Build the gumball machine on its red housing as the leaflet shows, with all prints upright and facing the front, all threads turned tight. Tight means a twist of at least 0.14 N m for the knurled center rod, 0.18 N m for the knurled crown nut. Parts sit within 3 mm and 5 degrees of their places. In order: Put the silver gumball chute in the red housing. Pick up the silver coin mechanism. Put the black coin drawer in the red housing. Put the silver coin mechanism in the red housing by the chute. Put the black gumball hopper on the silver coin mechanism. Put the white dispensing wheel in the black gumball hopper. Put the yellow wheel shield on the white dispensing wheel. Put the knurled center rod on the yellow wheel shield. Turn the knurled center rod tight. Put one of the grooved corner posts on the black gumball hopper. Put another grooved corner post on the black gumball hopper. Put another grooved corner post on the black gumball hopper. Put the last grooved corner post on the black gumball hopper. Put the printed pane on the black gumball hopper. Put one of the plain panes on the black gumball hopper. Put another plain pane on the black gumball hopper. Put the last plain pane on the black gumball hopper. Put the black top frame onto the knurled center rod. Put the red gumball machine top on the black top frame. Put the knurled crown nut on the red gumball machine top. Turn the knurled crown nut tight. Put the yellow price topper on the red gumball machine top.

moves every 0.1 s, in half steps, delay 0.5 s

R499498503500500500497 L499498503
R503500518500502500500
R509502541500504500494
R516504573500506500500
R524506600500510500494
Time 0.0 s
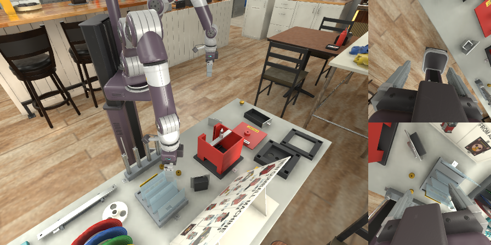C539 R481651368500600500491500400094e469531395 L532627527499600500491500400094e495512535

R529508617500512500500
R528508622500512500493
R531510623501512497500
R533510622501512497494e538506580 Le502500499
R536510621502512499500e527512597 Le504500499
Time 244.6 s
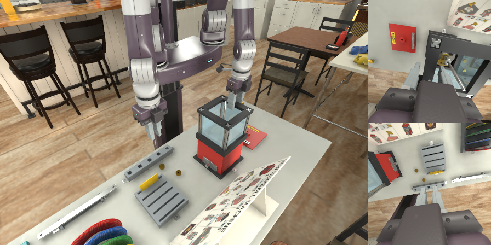C539 R469608370500600500424500435017e466490405 L549615422500600501426501433047e542498460

L592544581
L589552580499498498500
L577570570499496498500
L561590556
L537610537
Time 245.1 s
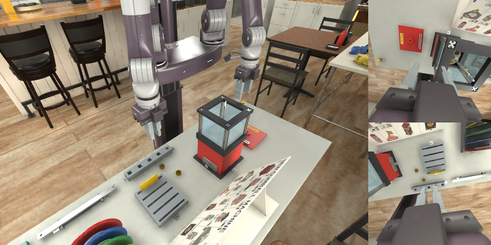C539 R469608370500600500424500435017e466490405 L561609433499600500427499432055e550493469

L518622519501500497503
L505628507
L500628504
Re499500498 L499626503e517620477
L497620503
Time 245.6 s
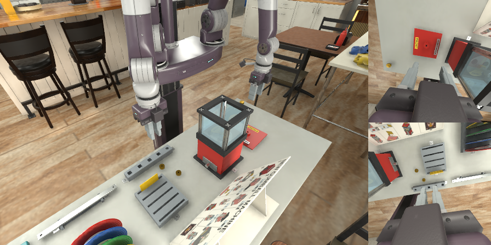C539 R469608370500600500424500435017e466490405 L581627450498600500429499430055e567507467

L497594503
L499564503
Re500500496 L501546502e487552518
Re500500494 L499542503e482548521
Re500500494 L497526503e490530512
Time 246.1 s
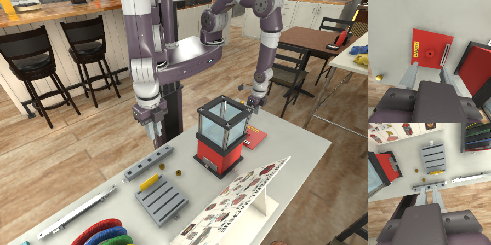C539 R469608370500600500424500435017e466490405 L582660451499600502429500430058e575537459

hold
hold
L501500502
hold
hold
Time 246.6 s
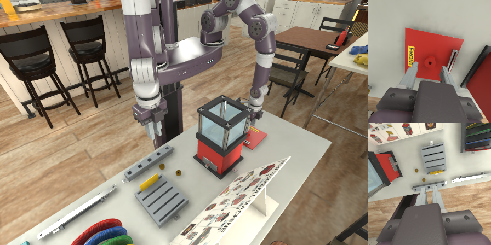C539 R469608370500600500424500435017e466490404 L582675451499600501429500430058e573549461

hold
L500514500
L500528500
L500532500
L500528500
L499524503
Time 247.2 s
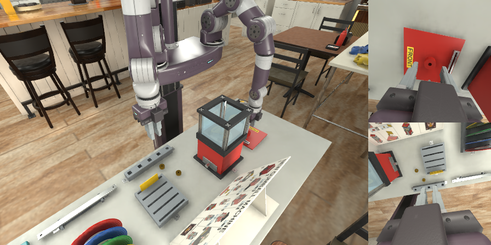C539 R469608370500600500424500435017e466490404 L582676451499600501429500430058e573550461

L499522503
L501514502
hold
hold
L499498503498500501460
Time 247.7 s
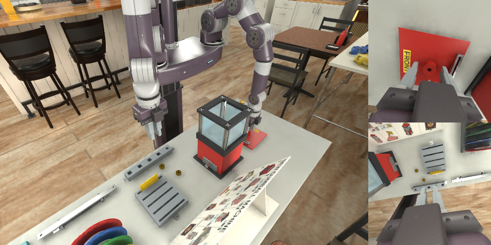C539 R469608370500600500424500435017e467490404 L582683451499600501429500430058e573556460

L499498503500500500460
L500498500500500500460
L500500500500500500490
L501498502499500498490
L501498502499500498490
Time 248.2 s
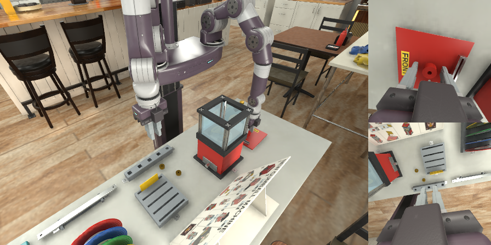C539 R469608370500600500424500435017e466490404 L582686451499600501429500430058e574560460

hold
hold
hold
hold
hold
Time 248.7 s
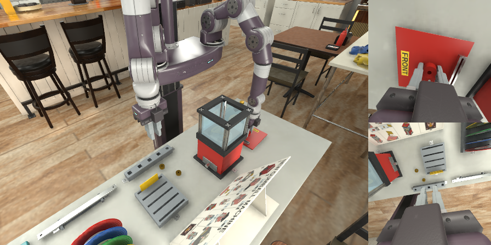C539 R469608370500600500424500435017e467490404 L582686451500600501429500430033e574560460

hold
hold
L500498500
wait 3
L501470502
L501438502
L502404499
L499382503
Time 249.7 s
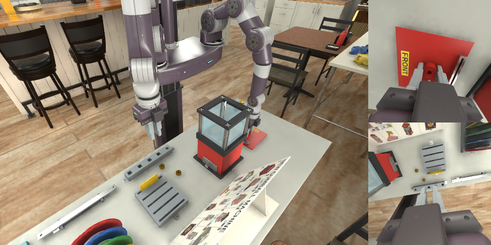C539 R469608370500600500424500435017e467490404 L582686451500600501429500430033e573560460

L501368502
L499368503501500502500
L500368500
L500368500
L501368502
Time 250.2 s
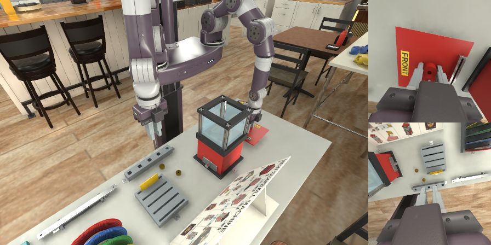C539 R469608370500600500424500435017e466490404 L582671450500600500429500430033e572542461

L501366502
L499366503
L495366498500496500500
L482374485500482500500
L465386470500468500500
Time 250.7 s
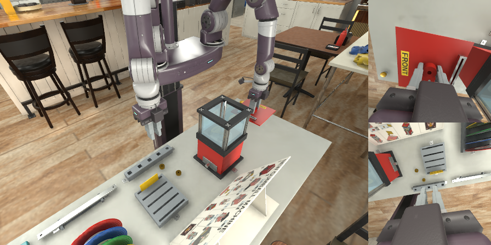C539 R469608370500600500424500435017e467490404 L582641450500600500429500430033e567517468

L445418454501450502500
L432448444499438503500
L426466438498432501500
L425470436498432501500
L424472439499432503500
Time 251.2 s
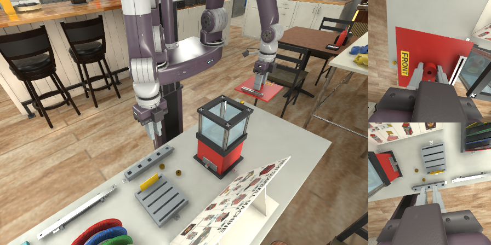C539 R469608370500600500424500435017e467490404 L580607449500600500432500426033e555494481

L424472439497430503500
L424472439496430501500
L424472439496430501500
L424472439498432501500
L429478441499436503500
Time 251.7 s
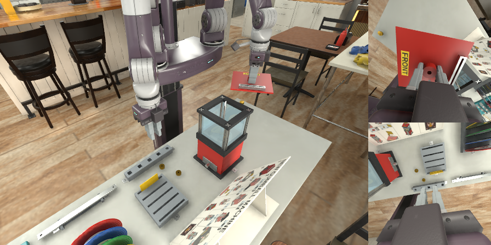C539 R469608370500600500424500435017e467490404 L564594435501600501480501402033e545488481

L442498453498448501500
L458522469498462501500
L477536485498478501500
L492538495
L496524501
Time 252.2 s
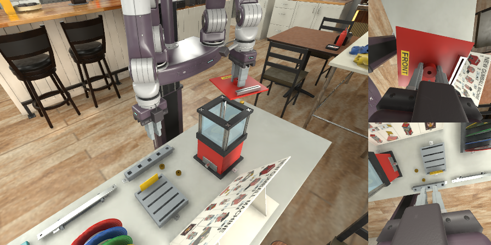C539 R469608370500600500424500435017e467490404 L544587417501600501547501412033e536490472

L499506503498500501500
hold
L499496503
hold
hold
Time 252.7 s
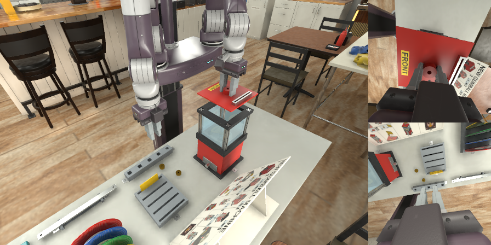C539 R469608370500600500424500435017e467490404 L536595411500600501567501425033e534495465

hold
L501508504500498500500
L501520504
L500528504
L499526503
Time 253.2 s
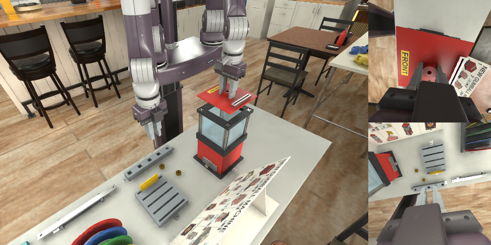C539 R469608370500600500424500435017e467490404 L536595410500600500567500425033e534495465

L499522503
L501520502
L501516504
L500512504
L500506504
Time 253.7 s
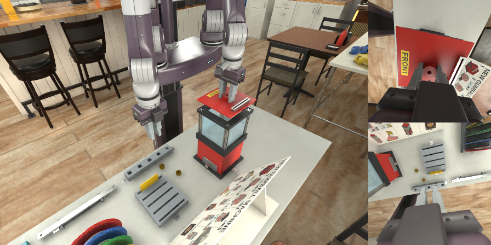C539 R469608370500600500424500435017e467490404 L536601411500600501567501426033e534498462

hold
hold
hold
hold
hold
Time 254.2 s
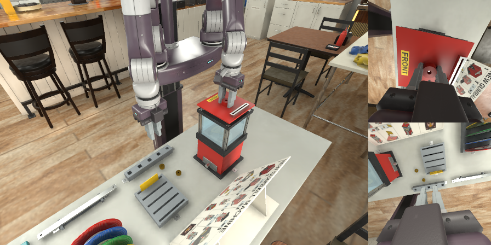C539 R469608370500600500424500435017e467490404 L536606411500600501567501426033e534500460

L500496504
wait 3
L499504503
L500514504
L501518504
L501516502
hold
L500500504
hold
hold
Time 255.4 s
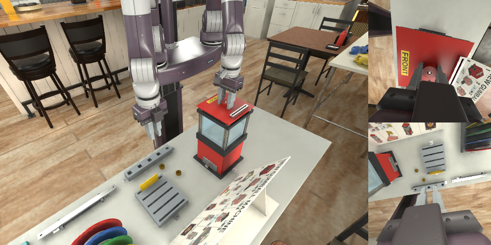C539 R469608370500600500424500435017e467490404 L536608411500600501567501426033e534501460

hold
L501500504498498501520
hold
L500500504500500500500
L499500503
L499496503
L501472502
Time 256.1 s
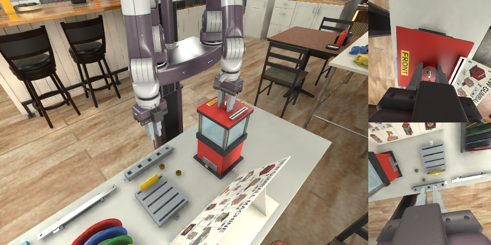C539 R469608370500600500424500435017e467490404 L536610411500600501567501426033e534502458

L501444504
L502418506
L505408513
L519436544
L536476574
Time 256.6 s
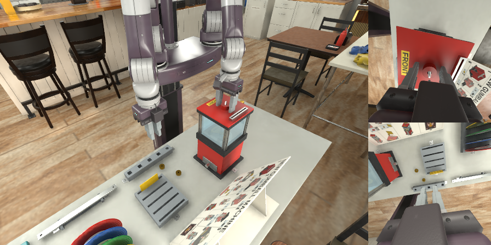C539 R469608370500600500424500435017e467490404 L536610411500600501568500426053e534502458

L546520596
L551548603500502500500
L552560605
L552564605
L550562605
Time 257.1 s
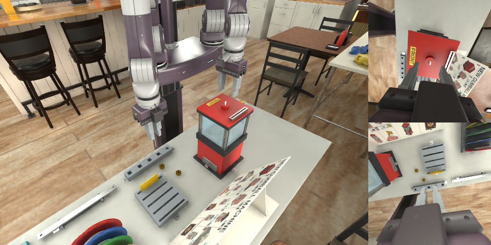C539 R468608370500600500424500435017e467490404 L538593416500600500568500426053e536491472

L550564607501502497500e534512506
Re499502503 L550562605e547514493
L552564606e555522494
Re500504504 L552564606e561536509
L552562606502502499500
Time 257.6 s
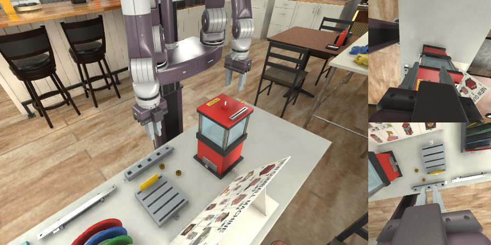C539 R469608370500600500424500435017e467490404 L551606442499600499567500426053e542491480

L550562607
L551562609
L548562606e597558556
L554560604501502497503
L554562606
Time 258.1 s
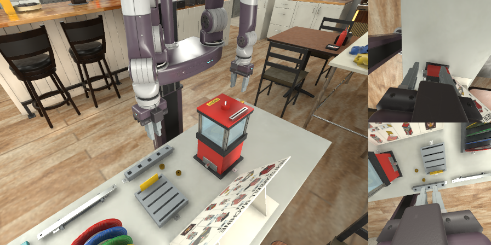C539 R469608370500600500424500435017e466490404 L564622468499600500566500425053e557498481

L548562606
L547560604
L547562604
L547570598
L540580585504502499500
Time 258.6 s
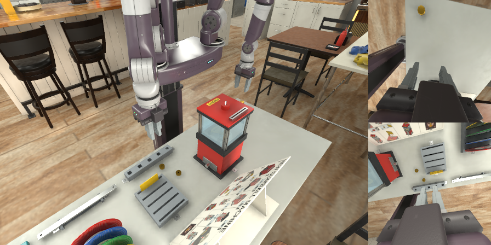C539 R469608370500600500424500435017e466490404 L577639495498600499565500424056e580513498

L527588556
L512590526
L502576506501500497500
L500556500
L498530501
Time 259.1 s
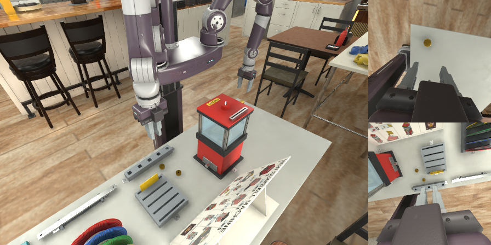C539 R469608371500600500424500435017e466490404 L589656521499600499565500424056e591532523

hold
hold
L500498500
hold
hold
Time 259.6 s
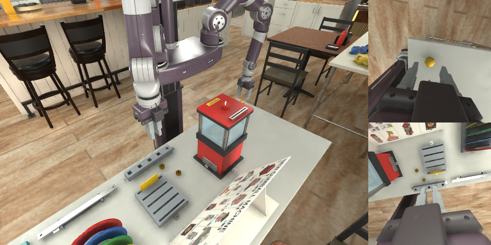C539 R469608371500600500424500435017e467490404 L591676526499600499564500423056e593549527

hold
hold
hold
L497500499
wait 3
L497514499
L497528499
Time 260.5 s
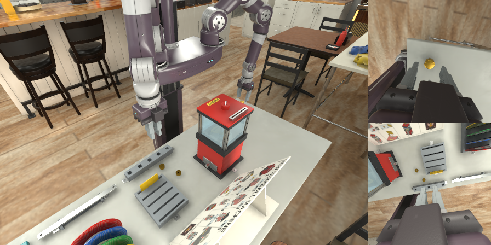C539 R469608371500600500424500435017e467490404 L591676526499600500564500423056e593549526

L497532499
L500528500
L500526500
L500524500
L498514501
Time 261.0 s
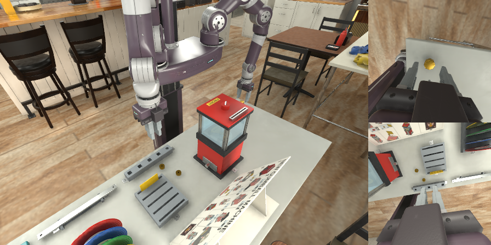C539 R469608371500600500424500435017e467490404 L591678526499600500564500423056e593550526

hold
L498500501
L498500501500500500460
L498498501500500500460
L498498501500500500461
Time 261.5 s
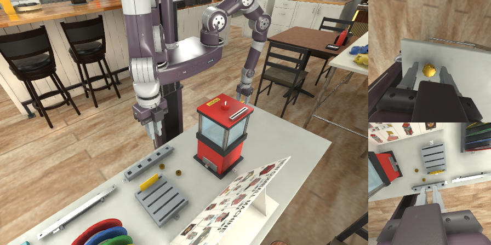C539 R469608371500600500424500435017e467490404 L591686526499600500564500423056e594559526

hold
hold
hold
L500470500
L500438500
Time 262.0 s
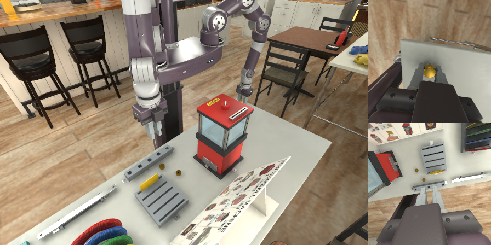C539 R469608371500600500424500435017e467490404 L591686526499600500564500423030e594559526

L500406500
L497386497
L491374486500498500500
L483378470500496500500
L473392444500492500500
L463410422499490503500
L455424408499486503500
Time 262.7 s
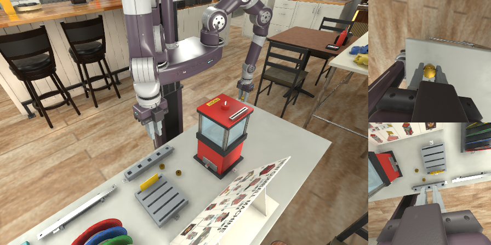C539 R469608371500600500424500435017e467490404 L591675526500600500564500423030e593548526

L450430401498486501500
L447434398496486501500
L447434398496486501500
Re501500502 L450434399496486501500e441436415
L449434402498486501500
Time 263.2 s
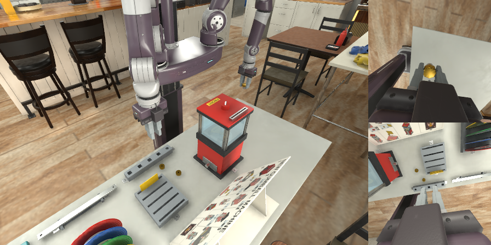C539 R469608371500600500424500435017e467490404 L586646515500600501568501427030e586519514

L451436403498484501500
L451436403498484501500
L451430397499486503500e414446481
Re501500502 L451428397500486500500e413452500
Re501500504 L447428398498486501500e430462500
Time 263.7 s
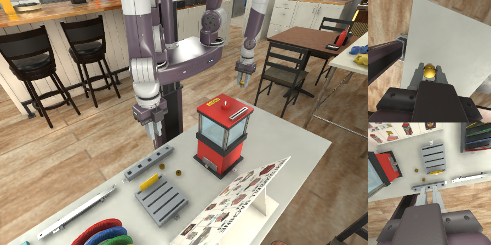C539 R469608370500600500424500435017e467490404 L572627486500600501577501436030e566498486

L446432401497486503500
L447432398499486503500
L449432397499486503500
L449432397499486503500
L449432397499486503500
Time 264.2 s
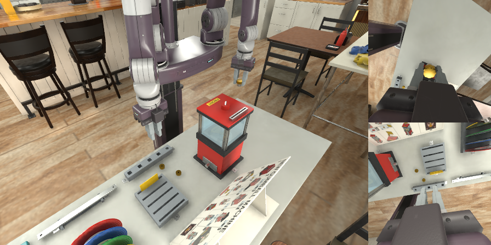C539 R469608370500600500424500435017e467490404 L561612462501600501584500446030e551487479

L449434402499486503500
L450438406498486501500
L457464418498488501500
L467494433498490501500
L480526458
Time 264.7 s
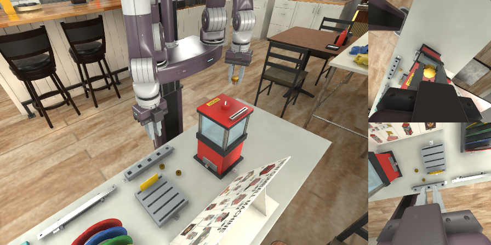C539 R469608370500600500424500435017e467490405 L547593434501600501591500458030e538482476

L491544482
L497550497498498501500
L499546503
L499528503498500501500
hold
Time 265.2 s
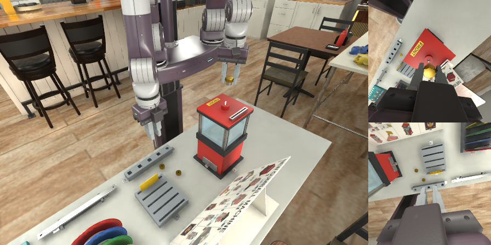C539 R468608370500600500424500435017e467490405 L537584413501600502594500467030e534485468

hold
hold
L501498504
hold
hold
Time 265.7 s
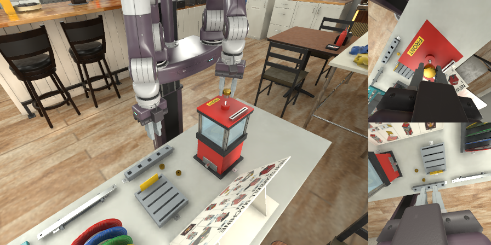C539 R469608370500600500424500435017e467490405 L536595410500600501595500468030e534491461

hold
hold
hold
L500498506
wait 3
L501510504
L503524503500498500500
L503526503
L501522504
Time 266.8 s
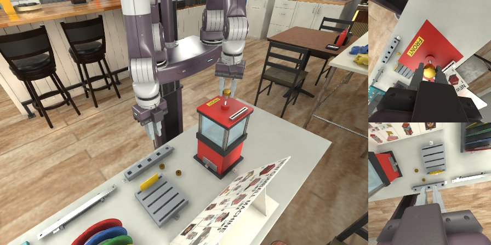C539 R469608370500600500424500435017e467490405 L536595411500600501595500468030e534490461

L499518503
L500516504
L500510504
hold
hold
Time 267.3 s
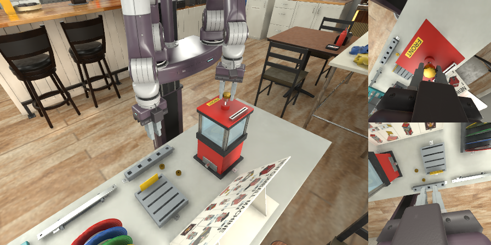C539 R469608370500600500424500435017e467490405 L536600411500600501595500469030e534493459

hold
L500504504500548500500
L500502504500596500500
L500502504500618500500
L500502504500620500500
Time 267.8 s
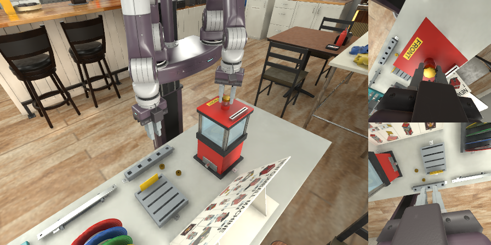C539 R469608370500600500424500435017e467490405 L536603411500600500595500469030e534494458

L500502506500620500500
L500502506499620498500
L500502506499620498500
L500502506499622498500
L500502506499620498500
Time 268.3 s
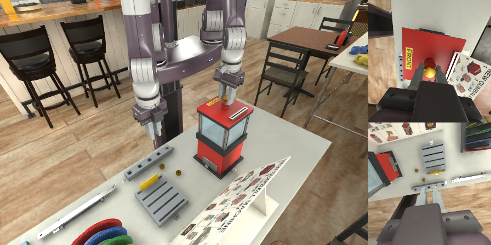C539 R469608370500600500424500435017e467490405 L536603411500600501557500418030e534494458

L500502506500620500500
L502502506502620499500
L502500506502622499500
L502500506499620498500
L502500506499620498500
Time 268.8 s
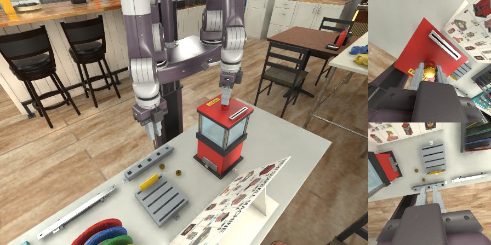C539 R469608370500600500424500435017e467490405 L536603411501600500446500416030e534494458

L502500506501618497500
L502500506501618497500
L502500506499620498500
L502500506499620498500
L501500504499620496500
